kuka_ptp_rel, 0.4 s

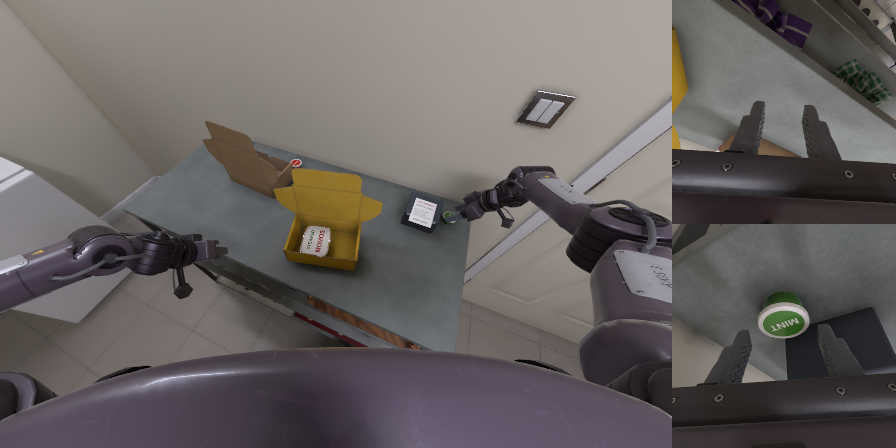R joints 68 44 -95 33 -47 30 43, 626 -444 50, 33 33 -88, -70 71 0, 64. L joints 66 90 -95 122 -35 -23 116, 436 340 130, 48 -8 -87, -8 99 -13, 36. Torso joints 856. Base. Head -1 55. Camera 128 -1 706, 57 -1 -82, -1 -100 0

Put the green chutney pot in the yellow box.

R: PTP_REL {A1 -2.11, A2 -5.84, A3 -2.99, A4 -9.25, A5 3.25, A6 4.95, A7 0.21}
R: GRIP(61.1)
L: PTP_REL {A1 -0.02, A2 0.12, A3 -0.02, A4 0.13, A5 0.06, A6 -0.05, A7 -0.03}
